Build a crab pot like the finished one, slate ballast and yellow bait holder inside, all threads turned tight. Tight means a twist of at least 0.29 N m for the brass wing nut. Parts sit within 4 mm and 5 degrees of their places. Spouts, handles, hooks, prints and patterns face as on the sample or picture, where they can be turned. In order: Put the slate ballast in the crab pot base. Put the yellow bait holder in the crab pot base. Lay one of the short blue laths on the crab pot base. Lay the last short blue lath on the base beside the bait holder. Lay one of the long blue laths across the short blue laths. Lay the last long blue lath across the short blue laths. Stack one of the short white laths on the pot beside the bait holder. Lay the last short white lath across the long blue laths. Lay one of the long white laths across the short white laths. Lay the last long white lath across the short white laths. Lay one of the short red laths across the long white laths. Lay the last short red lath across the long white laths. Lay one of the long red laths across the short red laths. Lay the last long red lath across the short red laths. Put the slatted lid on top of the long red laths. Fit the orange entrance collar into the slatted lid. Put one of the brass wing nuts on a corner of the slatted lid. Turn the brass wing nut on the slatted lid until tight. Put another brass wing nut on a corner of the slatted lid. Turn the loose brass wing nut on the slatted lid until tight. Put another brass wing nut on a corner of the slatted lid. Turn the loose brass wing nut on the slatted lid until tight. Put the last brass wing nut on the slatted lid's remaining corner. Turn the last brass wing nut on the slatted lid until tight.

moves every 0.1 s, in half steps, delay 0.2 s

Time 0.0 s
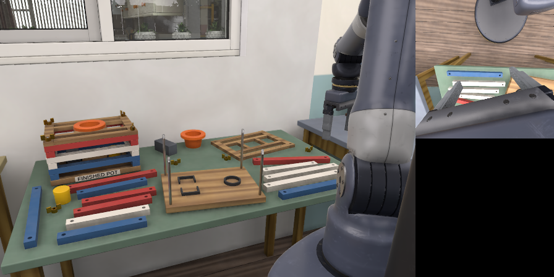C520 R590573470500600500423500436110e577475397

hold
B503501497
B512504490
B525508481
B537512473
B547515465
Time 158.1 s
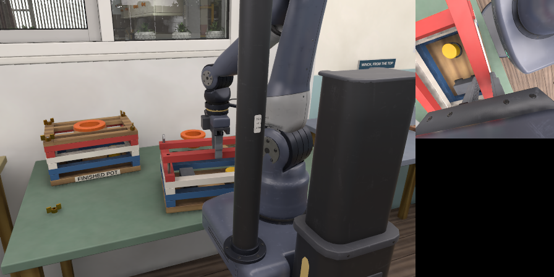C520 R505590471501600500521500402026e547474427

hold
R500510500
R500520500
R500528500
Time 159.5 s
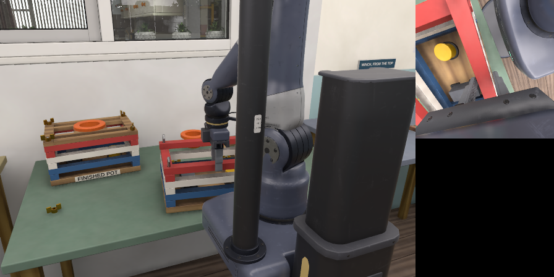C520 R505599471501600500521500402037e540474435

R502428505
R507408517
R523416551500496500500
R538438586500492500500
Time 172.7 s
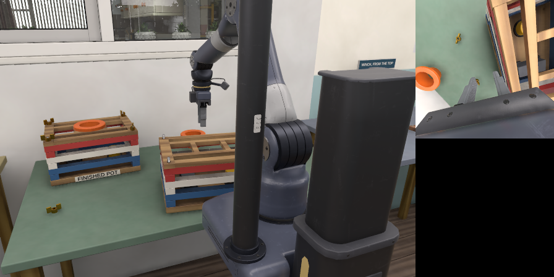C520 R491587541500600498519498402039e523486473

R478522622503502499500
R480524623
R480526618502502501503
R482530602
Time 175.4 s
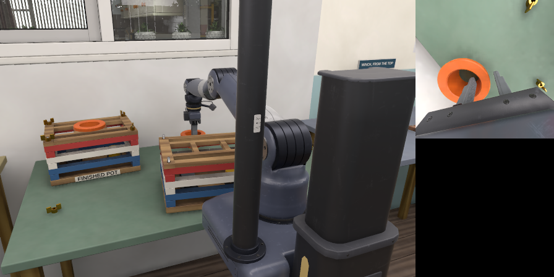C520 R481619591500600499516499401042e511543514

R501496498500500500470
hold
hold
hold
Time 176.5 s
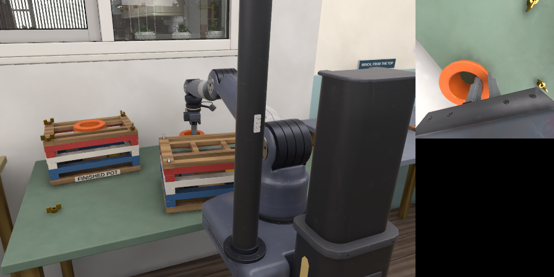C520 R480620591500600499516500401016e511544515

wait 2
R501480498
R502456496
R501422498
R503396495
R502380479499506502500
R506382455499514502500
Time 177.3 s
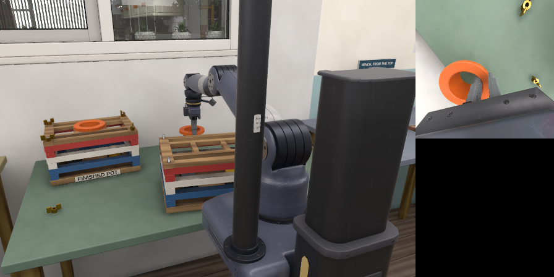C520 R480611591500600499516499401016e511540514

R505410430500520500500
R509444412500524500500
R510462396500530500500
R512466380500534500500
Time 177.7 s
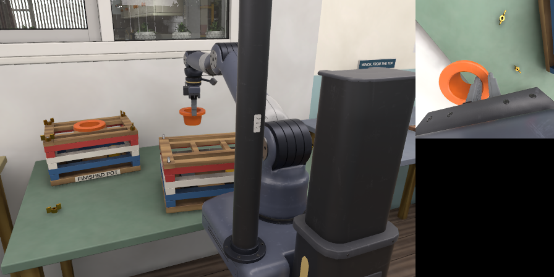C520 R481588582499600499508499400016e513520505

R510470370498536499500
R511470368498538499500
R511470368498538499500
R513470364500538500500
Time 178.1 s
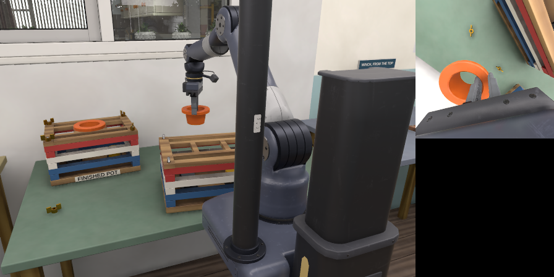C520 R484581557499600500483500401016e518496486

R513470364500538500500
R511470365497538501500
R511470365497538501500
R511470368498538499500
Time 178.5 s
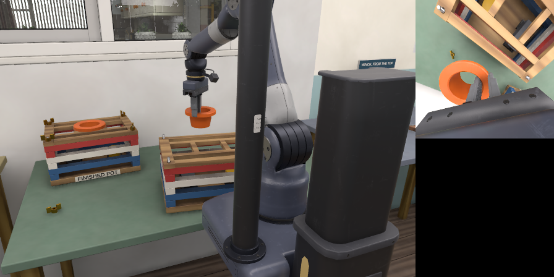C520 R486576533500600500459500409016e525481463

R512478371498538499500
R511494381498536499500
R508514409497526501500
R505528448497514501500
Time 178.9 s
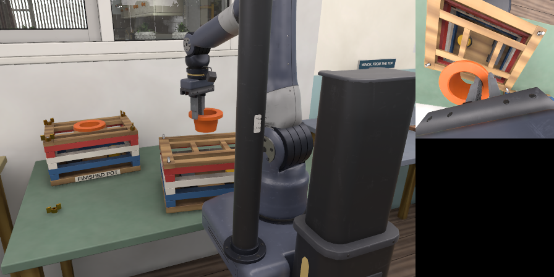C520 R489570504500600500435500424016e536475441

R500530482500506500500
R499516497
hold
hold
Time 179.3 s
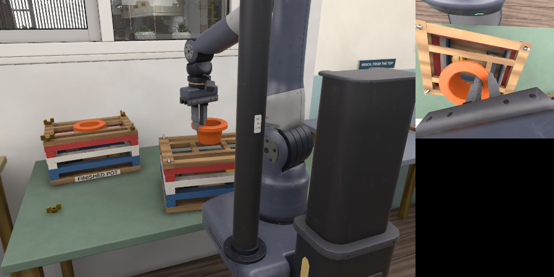C520 R491574487499600499423499436016e540474434

hold
hold
R502500501
R503500504
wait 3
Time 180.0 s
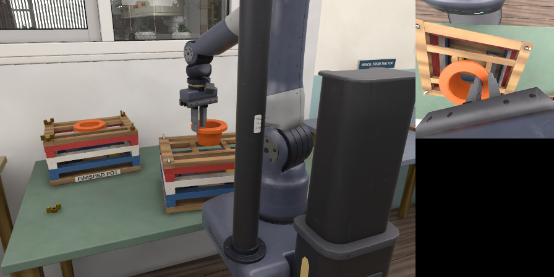C520 R491576488500600500423500436016e540474435

R501502498
R504506497
R505508496
R505508496502500501500
R504508497
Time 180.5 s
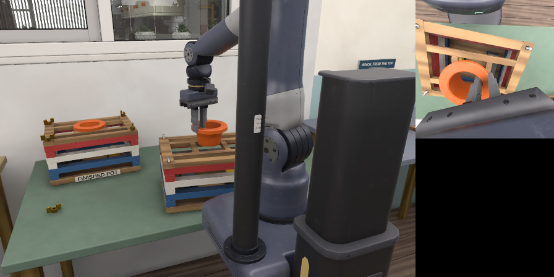C520 R491576488500600500423500436016e540474435

R503508499
R503510499
R503510499
hold
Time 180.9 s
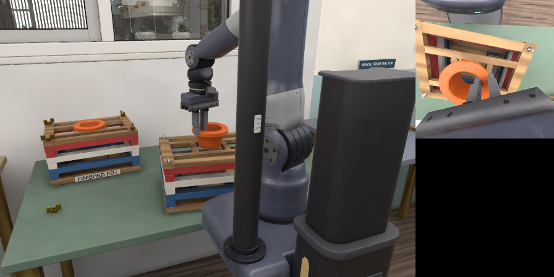C520 R492578487499600501423500436016e540474435

hold
R500500500
hold
hold
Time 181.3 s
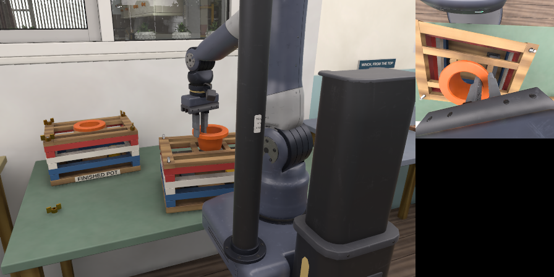C520 R492580487499600501423500436016e539474436

R502510501
R502522501
R502536501
R502544501
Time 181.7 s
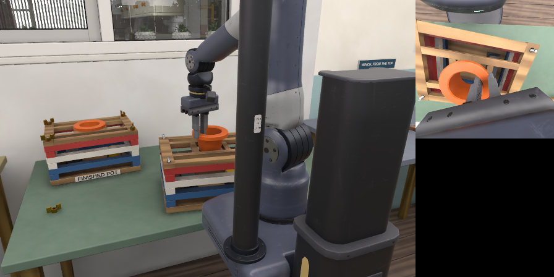C520 R492582487499600501423500436016e539474436

R502538501
R500526500500500500520
R501512498
hold
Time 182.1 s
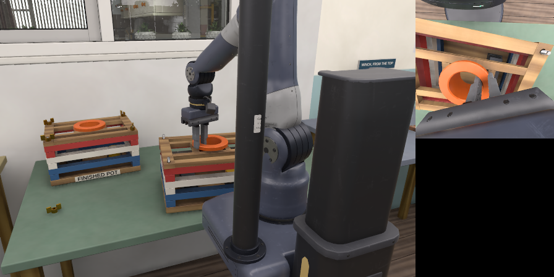C520 R492590487499600500423500436016e534475441

hold
hold
hold
R501482503
R498464508500494500500
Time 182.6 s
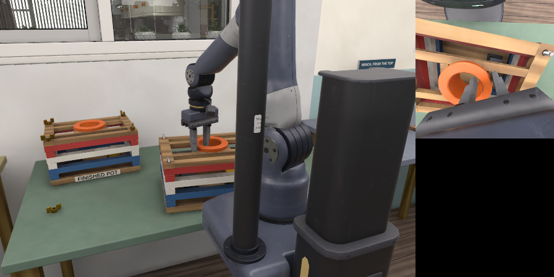C520 R492591487499600500423500436036e533475442

R487454534500478500500
R474456566500458500500
R464476594500442500500
R455496610500430500500
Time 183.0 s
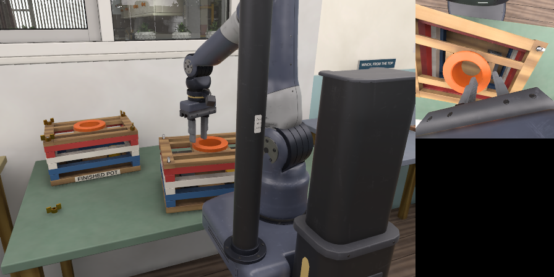C520 R489584492499600500431500428036e535475441

R451510617501426498500
R454512616501426498500
R455512614500426500500
R454512616500424500500
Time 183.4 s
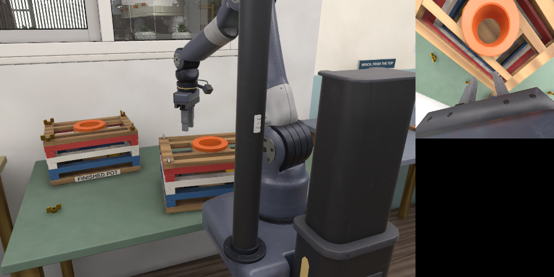C520 R479583515500600499475499403036e524479456

R453522613500426500500
R458538605502432501500
R468572581502448501500
R480600550503466499500
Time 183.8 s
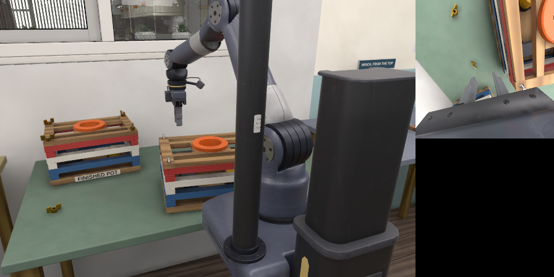C520 R468587540500600498530498405036e513491476

R490612524502482501500
R497604505
R502576496
R502548496
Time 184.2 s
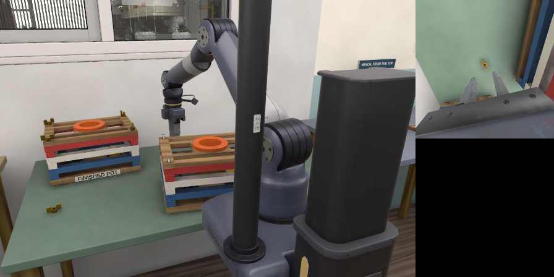C520 R464608550500600498550498414036e505506490

R502524496
hold
hold
hold
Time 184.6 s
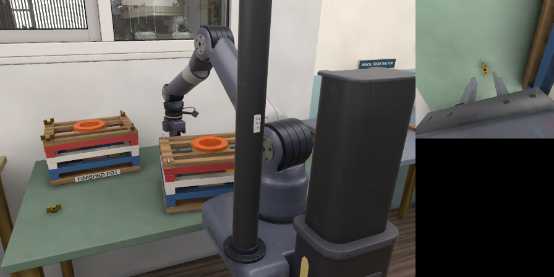C520 R464617550500600499550499413036e503511493

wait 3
R504496497
hold
hold
R501498498
hold
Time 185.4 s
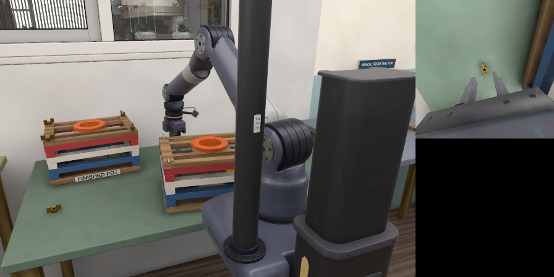C520 R464617549500600499550499413036e503511493

R501508498
R501524498
R501542498501502498500
R501554498
R500552500
R501542498
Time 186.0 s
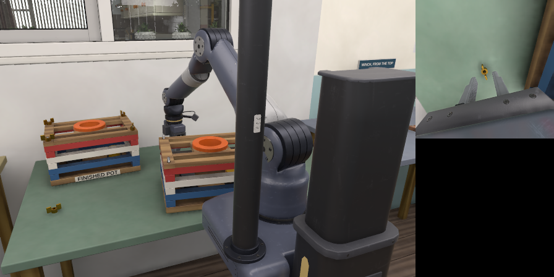C520 R464621549500600499550499413036e501513494

R501526498
hold
R503500499
R503498499502500501478
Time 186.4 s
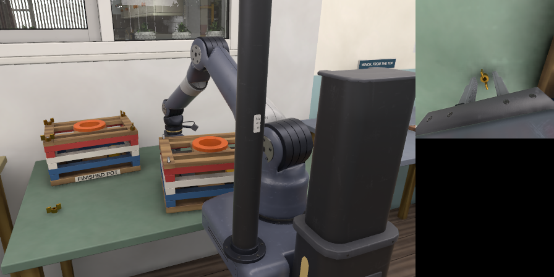C520 R464632549501600499549499413036e499519497

hold
hold
hold
hold
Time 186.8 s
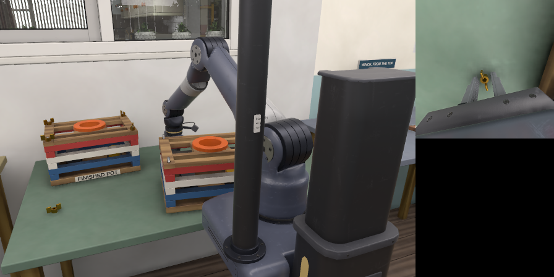C520 R464632549501600500549500413025e499518497

R501498498500500500495
hold
hold
R503498499
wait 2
R501482498
R502462496
